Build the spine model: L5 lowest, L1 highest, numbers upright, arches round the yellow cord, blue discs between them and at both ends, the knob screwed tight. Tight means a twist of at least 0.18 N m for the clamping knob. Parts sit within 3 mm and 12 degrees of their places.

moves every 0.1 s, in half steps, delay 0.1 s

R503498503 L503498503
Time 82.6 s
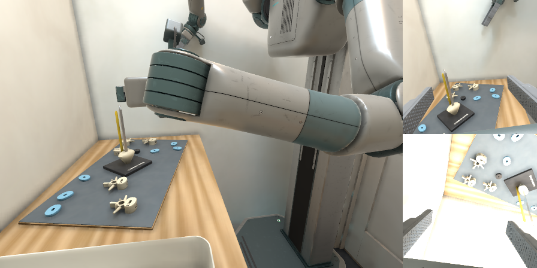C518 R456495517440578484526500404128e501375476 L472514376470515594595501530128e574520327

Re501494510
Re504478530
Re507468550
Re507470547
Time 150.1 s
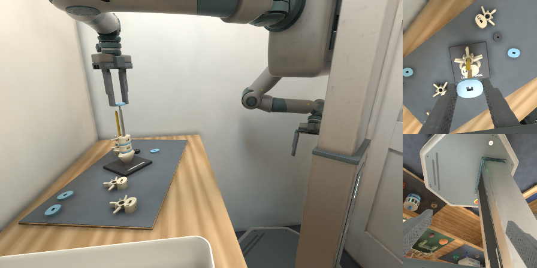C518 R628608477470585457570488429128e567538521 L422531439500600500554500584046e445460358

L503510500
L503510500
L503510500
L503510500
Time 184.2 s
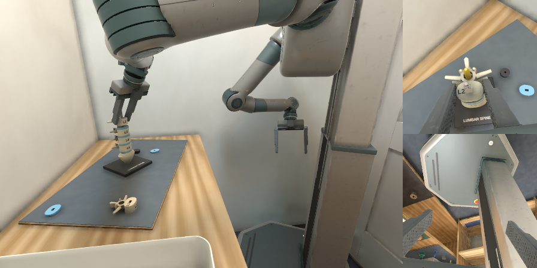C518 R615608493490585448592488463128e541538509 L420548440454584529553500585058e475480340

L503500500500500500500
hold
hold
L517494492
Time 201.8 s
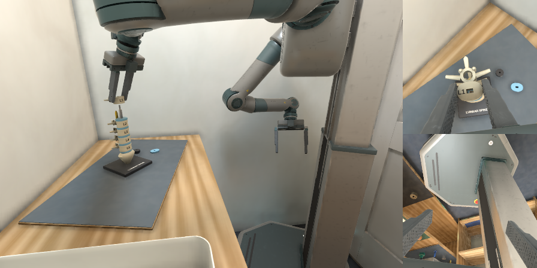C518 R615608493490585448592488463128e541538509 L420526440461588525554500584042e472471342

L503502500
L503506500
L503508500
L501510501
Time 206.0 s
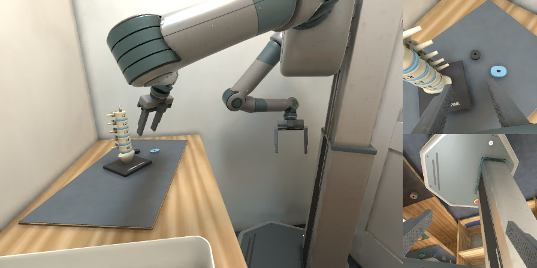C518 R615608493490585448592488463128e541538509 L441565455458584533562500578060e475496350

L506582596506520508500e498556572
L507576589507520507500e503554568
L504560572507516507500e504544555
L506544551506512506500
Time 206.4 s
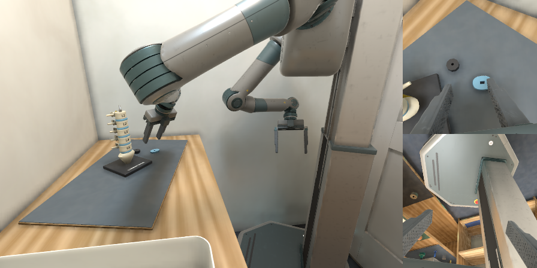C518 R615608493490585448592488463128e541538509 L441579471459582541570500571060e475505362

L504524530
hold
hold
hold
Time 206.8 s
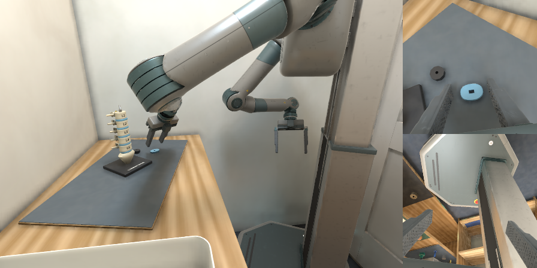C518 R615608493490585448592488463128e541538509 L442584476459580544573500568060e475507364

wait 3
L501498499
hold
L501498499
hold
hold
L499506504
L496518507
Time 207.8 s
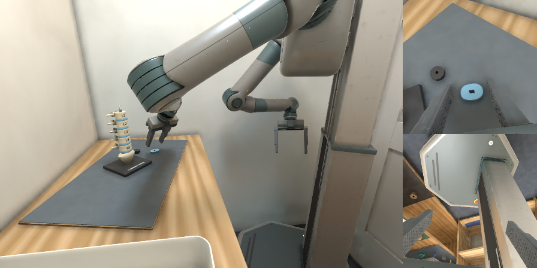C518 R615608493490585448592488463128e541538509 L441584475459580544573500568060e475507364

L493532510
L493540510
L494538508
L499530504
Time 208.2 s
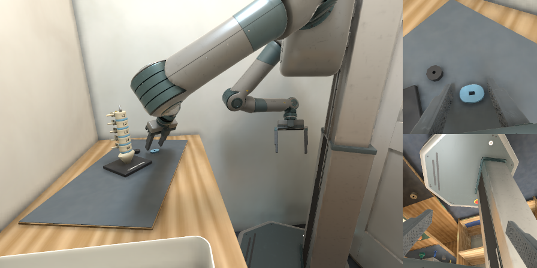C518 R615608493490585448592488463128e541538509 L440590477459580544573500568060e477511367

L501518501
hold
hold
L501498501500500500479
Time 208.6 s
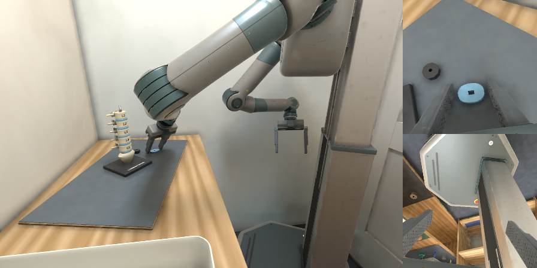C518 R615608493490585448592488463128e541538509 L440593477459580544573500568060e477512367

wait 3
L501498499
L501498499500500500490
hold
hold
L503478500
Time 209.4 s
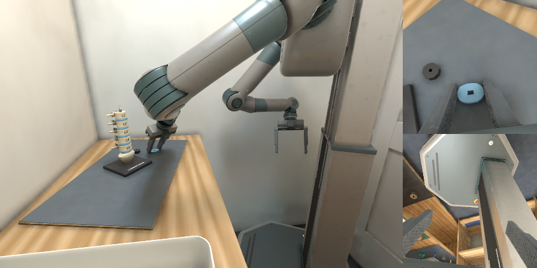C518 R615608493490585448592488463128e541538509 L439593477459580544573500568046e477512368

L503456497500498500500e487476493
L503422486500496500500e482458479
L504396470500494500500e479444465
L506378455499492499500e482438453
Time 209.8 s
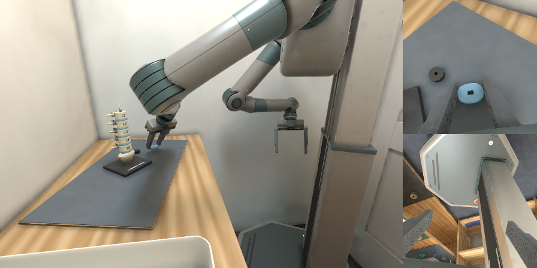C518 R615608494490585448592488463128e541538509 L440582475458580543572500570046e475507364

L504370445499490499500e483432446
L499368442499488499500e486430446
L492366443500488500500e489428449
L485366448500488500500e489426455
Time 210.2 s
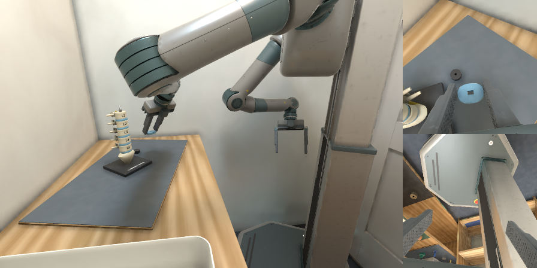C518 R615608493490585448592488463128e541538509 L439561466456580540567500574046e473495355

L477364452501490501500e490424459
L472364455500490503500e492424463
L466366452500490503500e496426462
L458376443500488500500e501428456
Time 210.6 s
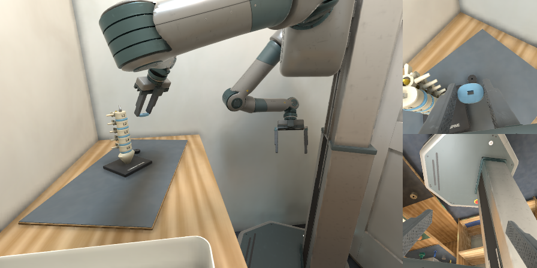C518 R615608493490585448592488463128e541538509 L435538458452579538563500578046e472482347

L445392433500488500500e507436456
L432422421499486499500e514450452
L428454416499484499500e518466453
L445494436
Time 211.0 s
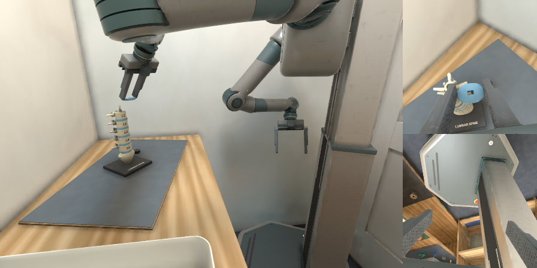C518 R615608493490585448592488463128e541538509 L424524445450580534556500583046e474473339

L468520462500492500500
L487524484
hold
hold
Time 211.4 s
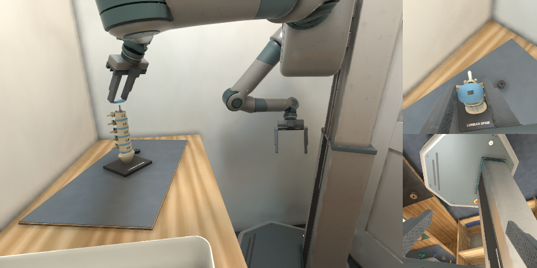C518 R615608493490585448592488463128e541538509 L419527440449580532553500584046e475474336

L504500501
hold
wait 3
L504496504
hold
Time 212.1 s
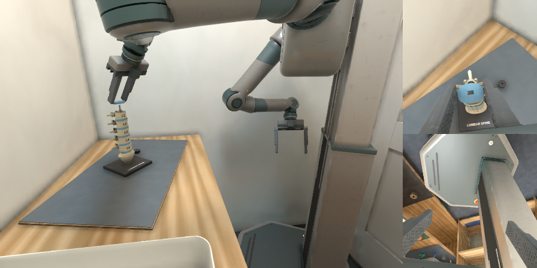C518 R615608493490585448592488463128e541538509 L420527440449580532553500585046e475474336

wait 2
L503498500
L503502500500502500500
L503506500
L504510501
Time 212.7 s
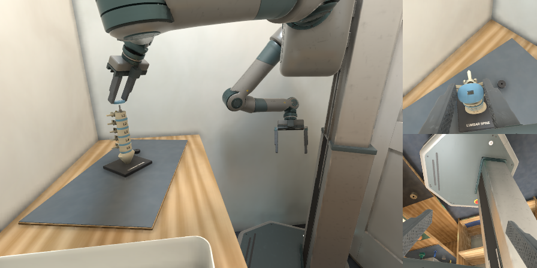C518 R615608493490585448592488463128e541538509 L420527440450580532554500584046e475474336

L504510501499502501500
L503510503
L501510501
L503512500
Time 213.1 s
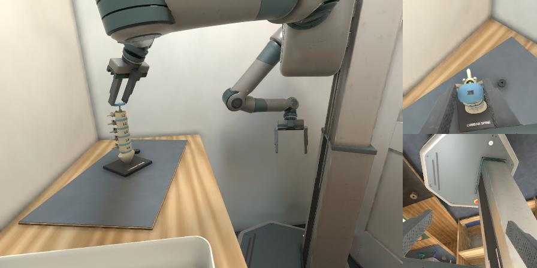C518 R615608493490585448592488463128e541538509 L420529440450580533555500584046e476475337

L504512501
L504512501
L504512501
L503512500
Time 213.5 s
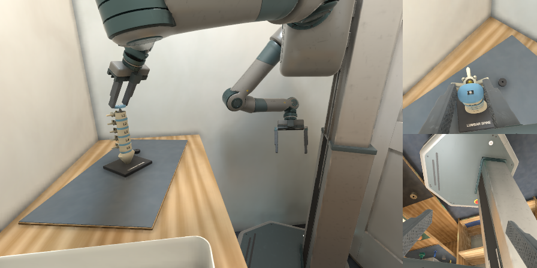C518 R615608493490585448592488463128e541538509 L420532440450580533555500584046e476476337

L503512500
L501510501
L503510503500500500514
hold
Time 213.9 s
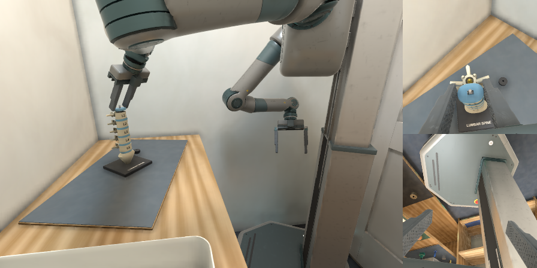C518 R615608493490585448592488463128e541538509 L420534440450580533555501584046e476477337

L504504501
hold
hold
hold
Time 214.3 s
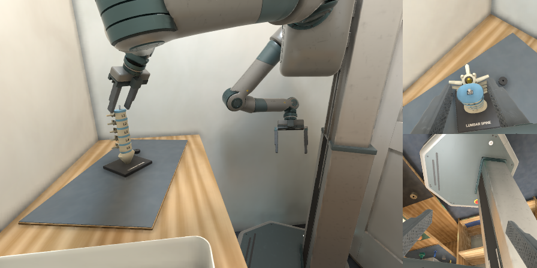C518 R615608493490585448592488463128e541538509 L420535440450580533555500584060e476478337

L518494490
L535492482500498500500
L551500477499488496500e507496487
L558514479496476490500
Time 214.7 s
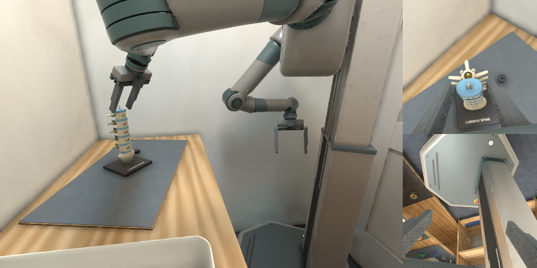C518 R615608493490585448592488463128e541538509 L424535438450580532553500585060e478477334

L552526490492466486500
L544536501490460482500
L535540510492456480500
L530540513492456480500
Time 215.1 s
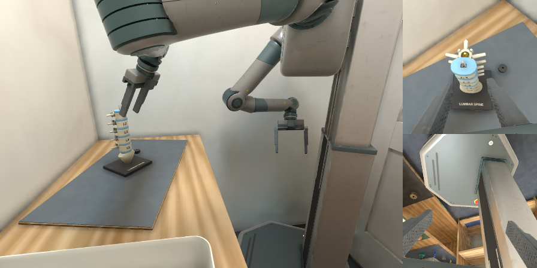C518 R615608493490585448592488463128e541538509 L432540437452586518534500594060e474480341

L525540517494456480500
L523538520496456482496
L517540525497456480500
L510538530497456480495e479524578
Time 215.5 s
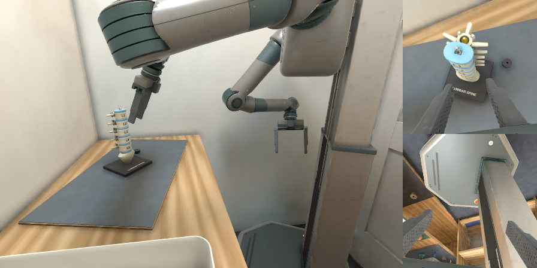C518 R615608493490585448592488463128e541538509 L435547440460592504509500600056e470486353

L503538537499456482500e481526581
L499538541500454483496e484524581
L494540545503454483500
L490542547503454483500
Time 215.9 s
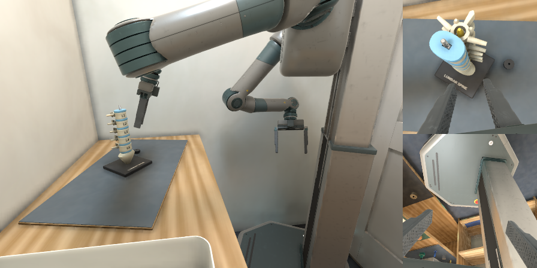C518 R615608493490585448592488463128e541538509 L435554447471595494482500598048e467490366

L484546549506456483500
L482552552506456483497
L476558555509456483500
L473562558510456484500
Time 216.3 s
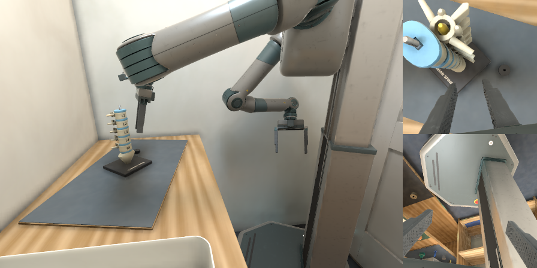C518 R615608493490585448592488463128e541538509 L431563455483598491457501590045e467495380

L469568559510456484500
L466572562511458486500
L462574564513458487500
L463572562513460487500
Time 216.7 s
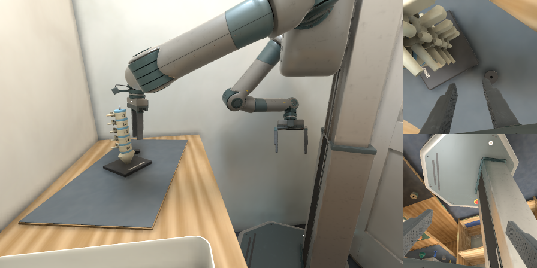C518 R615608494490585448592488463128e541538509 L425575466495600494436501577045e469501394

L469558551511466492500
L477542537508476494500
L487522521
L494508508503494500500
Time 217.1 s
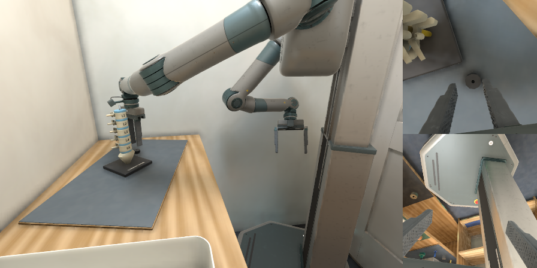C518 R615608494490585448592488463128e541538509 L421584473501600499424501565045e471503406

L499500501501498501500
hold
L501498499
hold
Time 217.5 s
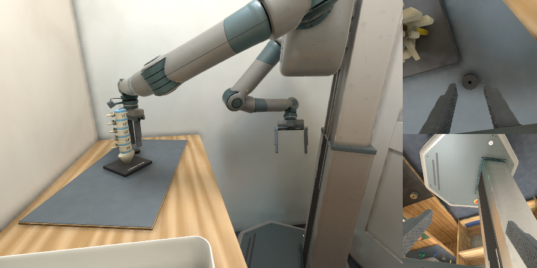C518 R615608494490585448592488463128e541538509 L420585473500600500424501564045e471503406

hold
hold
L501498496
hold
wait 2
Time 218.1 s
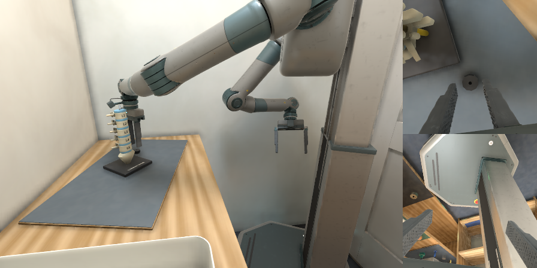C518 R615608494490585448592488463128e541538509 L420585473500600500424500564045e471503406

hold
L503510500
L503522500
L504534501
L503538500
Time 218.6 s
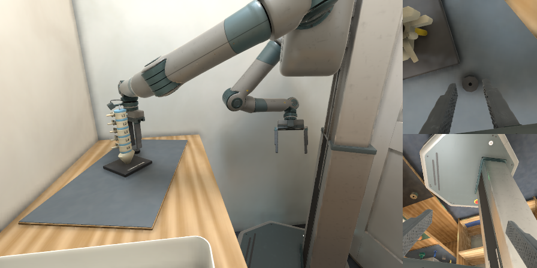C518 R615608494490585448592488463128e541538509 L420588473500600500424500564045e472505407

L503536500
L503530500
L503518500
hold
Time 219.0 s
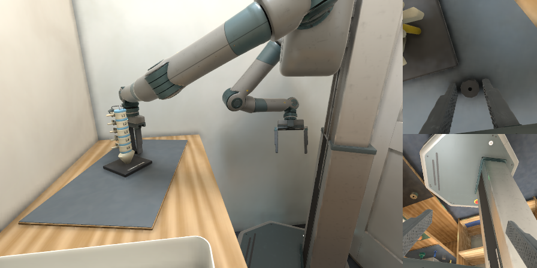C518 R615608494490585448592488463128e541538509 L421594473501600500424501565045e473507409

hold
L501498499501498501477
hold
L501498499
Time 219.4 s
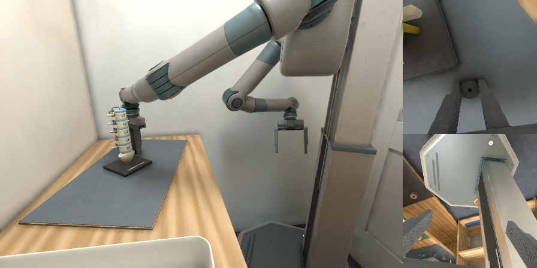C518 R615608494490585448592488463128e541538509 L420594473500600500423500564030e473507409

hold
hold
L503498500500500500490
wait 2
L501480499
L503460497
L509426489
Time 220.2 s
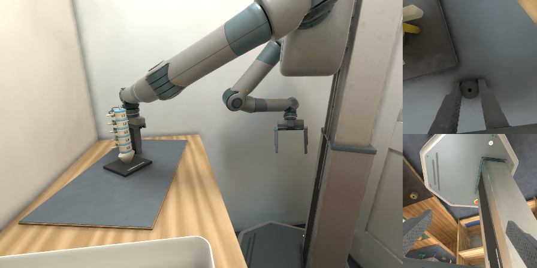C518 R615608494490585448592488463128e541538509 L420593473500600500423500564029e473506407

L517400477501498499500
L524382465503496497500
L531374458503496494500
L534372455503496494500
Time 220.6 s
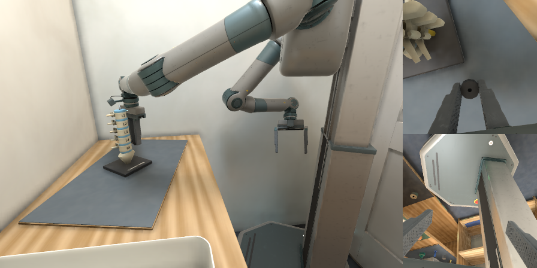C518 R615608494490585448592488463128e541538509 L423577469500600501422499563029e469501395

L533368456501494496500
L531368460500492497500
L528366463499492499500
L520366460497490500500
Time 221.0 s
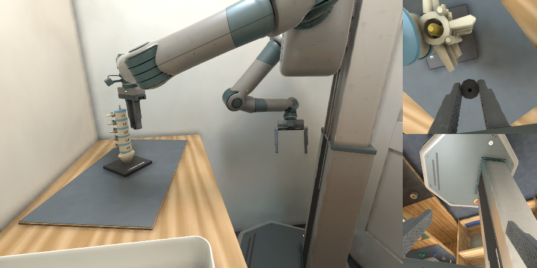C518 R615608493490585448592488463128e541538509 L428555462501600503420499560029e466493384

L511370455496490501500e479424462
L494380438496488501500e477404452
L479394422497488500500e482400442
L466414409499488499500e493424436
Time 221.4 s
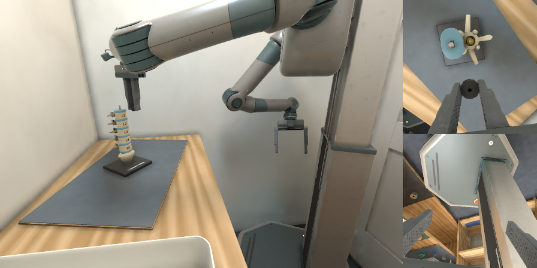C518 R615608494490585448592488463128e541538509 L428534454499600501416499555029e463479375

L459438408499490499500e502448439
L468478431500492500500e504480459
L480510460
L494520486
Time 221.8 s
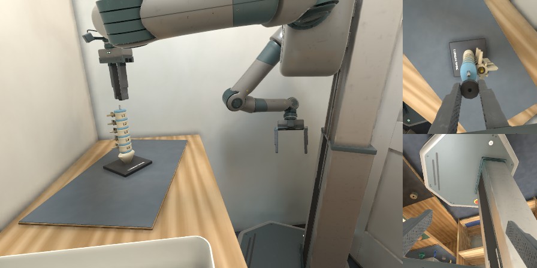C518 R615608493490585448592488463128e541538509 L422526440500600501413500550029e463474367

hold
hold
hold
hold
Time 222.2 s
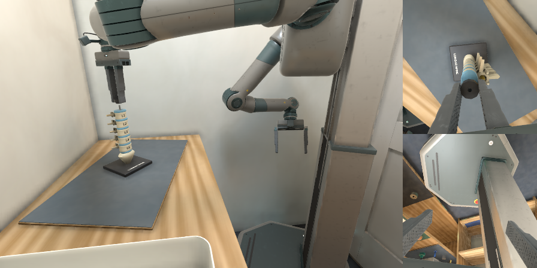C518 R615608493490585448592488463128e541538509 L422528439500600500413500550029e463475366

L503500500
L503504500
L504508501500498500500
L504510501
L504510501
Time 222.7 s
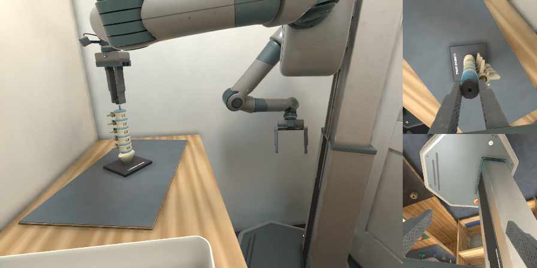C518 R615608493490585448592488463128e541538509 L422529439500600500413500549029e464475366

L503508500
L503508500
L503510500
L503510500
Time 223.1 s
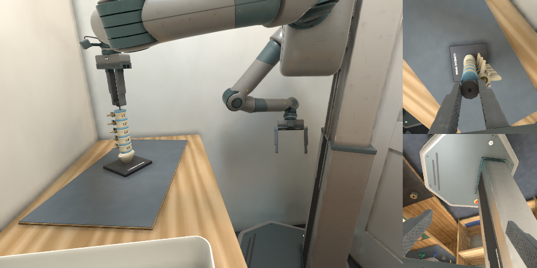C518 R615608493490585448592488463128e541538509 L422531439500600500413500549029e464476366

L503510500
L503508500
L503510500
L503508500
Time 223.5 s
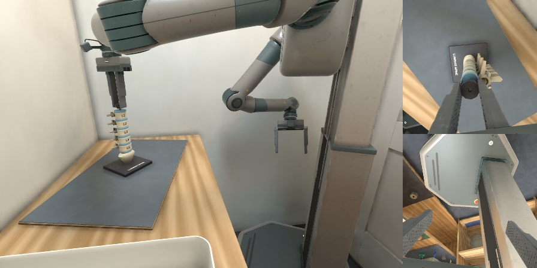C518 R615608493490585448592488463128e541538509 L422533439500600501413500549029e464477366

hold
L503498500
hold
hold
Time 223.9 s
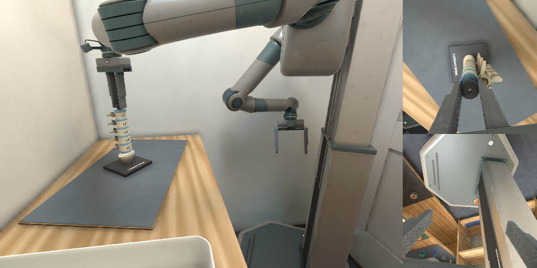C518 R615608493490585448592488463128e541538509 L422533439500600501413500549029e464477366

hold
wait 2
L503498500499544501500
L503498500499586501500
L503498500499620501500
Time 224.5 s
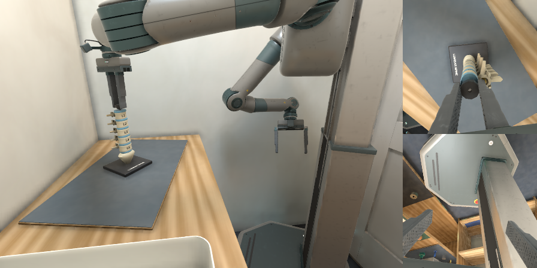C518 R615608493490585448592488463128e541538509 L422533439500600500419500559029e464477366

L503498500499628501500
L503498500500632503500
L503498500500632503500
L503498500500634503500
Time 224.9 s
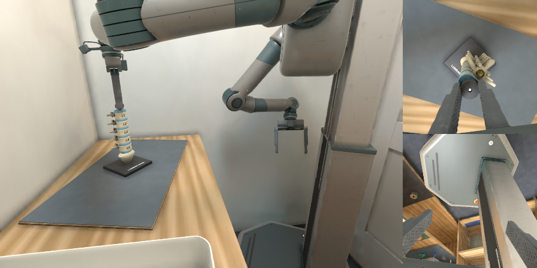C518 R615608493490585448592488463128e541538509 L422533439500600500480500598029e464475365

L503498500500634503500
L503498500501634501500
L503498500501634501500
L503498500501632501500
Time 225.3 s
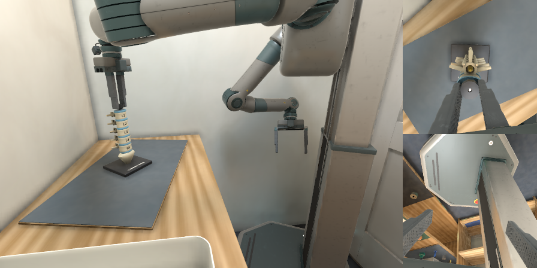C518 R615608493490585448592488463128e541538509 L422533439500600500555500584029e464473365

L503498500501632501500
L503498500501632501500
L503496500501634501500
L503496500501634501500
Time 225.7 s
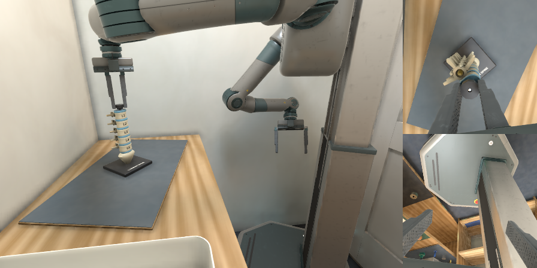C518 R615608493490585448592488463128e541538509 L422533439500600501598500522029e463472364

L503496500501634501500
L503496500501634501500
L503496500500632500500
L503496500500632503500
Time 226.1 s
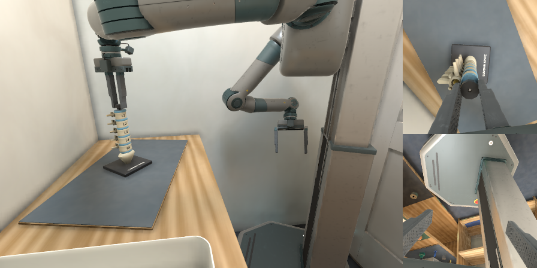C518 R615608493490585448592488463128e541538509 L422533439500600501585500447029e463470364

L503496500500632503500
L503496500500634503500
L503496500500634503500
L503496500501634501500
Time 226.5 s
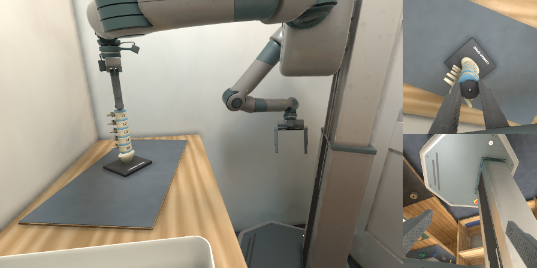C518 R615608493490585448592488463128e541538509 L422533439501600501524500403029e463469365

L503496500501634501500
L503496500501634501500
L503496500501626501500
L503496500501590501500
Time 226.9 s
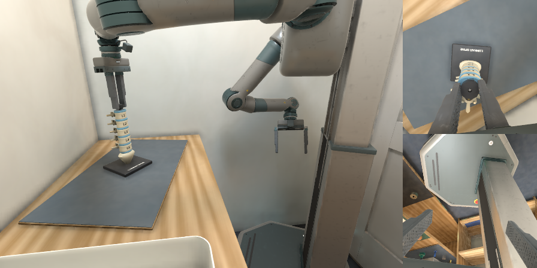C518 R615608493490585448592488463128e541538509 L422533439501600500449500414029e463468365

L503496500501548501500
hold
hold
hold
